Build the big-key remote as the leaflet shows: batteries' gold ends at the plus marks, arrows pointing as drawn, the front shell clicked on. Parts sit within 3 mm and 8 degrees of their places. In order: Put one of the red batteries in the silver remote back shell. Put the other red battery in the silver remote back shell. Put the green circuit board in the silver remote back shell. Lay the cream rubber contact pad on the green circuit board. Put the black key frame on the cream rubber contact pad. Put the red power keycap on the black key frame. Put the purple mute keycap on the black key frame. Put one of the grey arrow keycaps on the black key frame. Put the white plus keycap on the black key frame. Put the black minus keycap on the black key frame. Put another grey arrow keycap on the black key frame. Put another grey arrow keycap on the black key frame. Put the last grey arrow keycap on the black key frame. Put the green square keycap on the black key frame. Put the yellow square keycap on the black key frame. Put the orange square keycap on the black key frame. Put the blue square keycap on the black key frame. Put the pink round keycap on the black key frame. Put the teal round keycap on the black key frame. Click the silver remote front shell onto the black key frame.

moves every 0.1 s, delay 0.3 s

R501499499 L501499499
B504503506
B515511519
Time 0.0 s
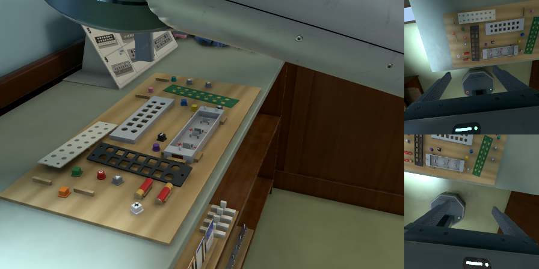C530 R548545473500600500532500595128e626466508 L487546398500600500532500595128e489502317

R498499497 L498500497 B526519533
B532524541
B529522538
B519514525
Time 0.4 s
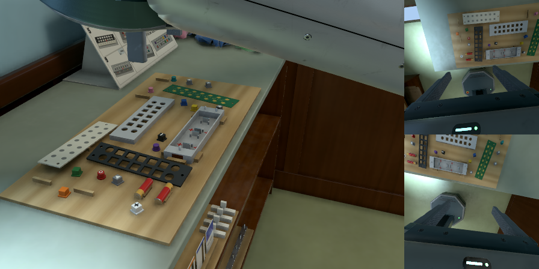C530 R541545470499600499528501596128e619466507 L482545392499600499528501596128e487502312

hold
hold
hold
hold
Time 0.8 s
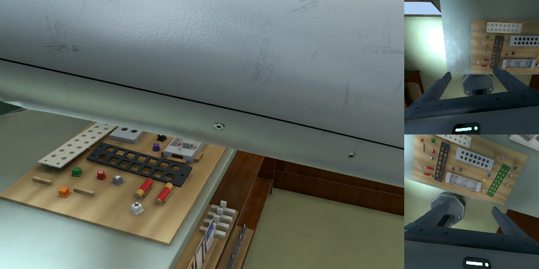C530 R514545454501600501519499598128e589466500 L463547371501600501519499598128e478502292

hold
hold
hold
hold
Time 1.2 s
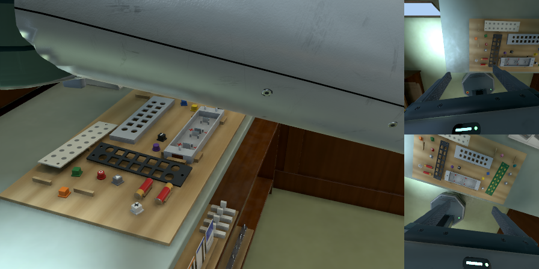C530 R518545456500600499519501598128e590466500 L467545374500600500519500598128e479502293

hold
hold
hold
hold
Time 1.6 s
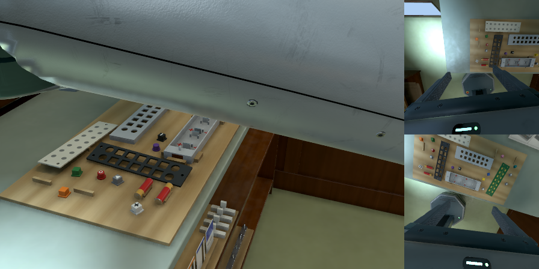C530 R517545456500600500519500598128e589466500 L466545373500600500519500598128e479502293

hold
L502499494
L502499486e502495487
L501499472e507484471
